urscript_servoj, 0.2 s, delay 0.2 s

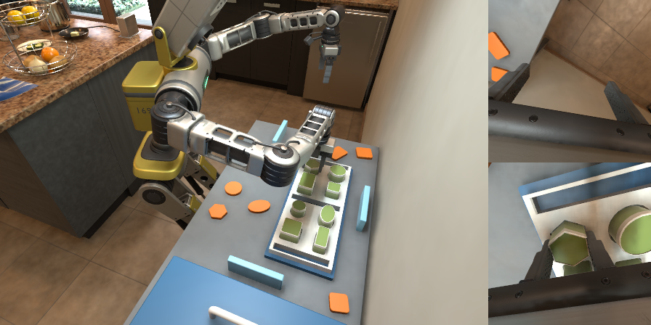R joints 82 25 -91 88 -97 86 -7, 471 -81 55, 0 0 -100, 94 -33 0, 46. L joints 98 41 -81 71 91 -105 31, 535 275 231, 0 0 -100, 0 100 0, 110. Torso joints 355. Base. Camera 266 -842 767, -3 74 -68, 100 4 0
servoj([1.4323, 0.4309, -1.5892, 1.5345, -1.6922, 1.4939, -0.1241]) # right
rq_move(148) # right
servoj([1.7105, 0.7094, -1.4195, 1.2376, 1.5936, -1.8342, 0.5407]) # left
rq_move(0) # left
set_torso([0.355])
set_base([0.000, 0.000, 0.0000])

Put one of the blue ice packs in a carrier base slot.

servoj([1.4388, 0.4321, -1.5856, 1.5379, -1.6868, 1.5005, -0.1227]) # right
rq_move(113) # right
set_base([0.000, 0.000, -0.0002])
